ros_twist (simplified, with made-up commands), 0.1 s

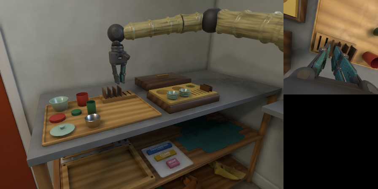R 830 -366 111, -1 0 -100, 64 77 -1, 16. Camera 380 364 349, 38 -85 -36, -92 -40 -1

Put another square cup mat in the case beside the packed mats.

twist: {linear: {x: 0.010, y: 0.006, z: -0.007}, angular: {x: 0.00, y: 0.00, z: 0.00}}
gripper: {position: 0.016}
